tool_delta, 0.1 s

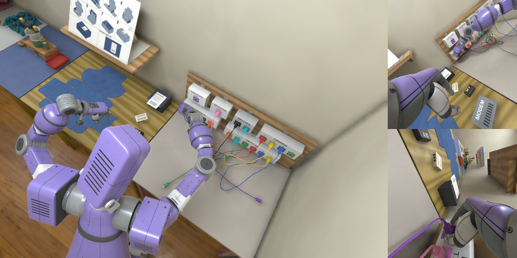R 78 1150 801, 32 75 57, -85 -4 53, 16, tips 15 25 125, 15 69 126, 6 43 73, -10 40 66. L -348 988 604, 1 100 0, -77 0 -63, 15, tips 15 -25 124, 15 -68 125, 6 -43 75, -10 -40 67. Base. Camera 1251, 9 86 50, 99 -10 0

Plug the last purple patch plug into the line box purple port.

R492492463500500500499t500500500i500499500m499500501r500500500 L500500500500500500501t500501500i501500500m500500500r500500500 B500500500
